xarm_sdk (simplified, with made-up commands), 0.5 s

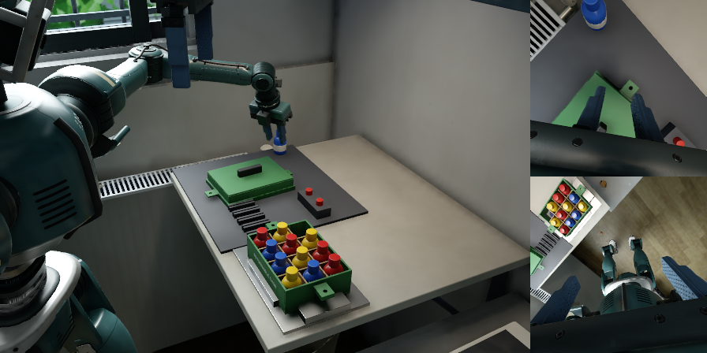R 351 -25 1410, 0 0 -100, 0 -100 0, 110. L 383 651 992, 13 27 -95, 90 -43 0, 36. Base. Camera 529 -637 1597, -12 86 -49, 99 13 -1
right.set_servo_cartesian([351.2, -25.2, 1409.9, -179.9, 0.0, 0.0])
right.set_gripper_position(850)
left.set_servo_cartesian([382.6, 650.9, 991.7, 179.8, -17.6, 64.4])
left.set_gripper_position(275)
base.move(0.0, 0.0, 0.0)

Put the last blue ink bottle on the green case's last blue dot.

right.set_servo_cartesian([351.3, -25.2, 1409.9, -180.0, 0.0, 0.0])
left.set_servo_cartesian([378.8, 763.4, 987.8, 180.1, -22.8, 64.3])
base.move(-0.2, -0.1, 0.0)
